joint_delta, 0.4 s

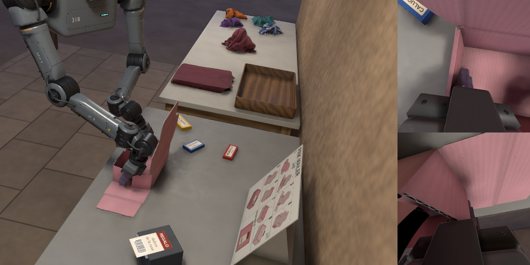R joints 19 -5 -17 56 -4 -100 0, 427 -130 23, -38 -15 -91, 38 -93 0, 8. L joints 5 8 -65 82 68 -71 21, 363 89 26, 35 27 -90, 41 -90 -11, 0. Torso joints 576. Base. Camera 1333 -995 1013, -48 71 -51, 78 62 12

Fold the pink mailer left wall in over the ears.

R499507493492494506494492 L485502518486469524517501 T499 B500500500
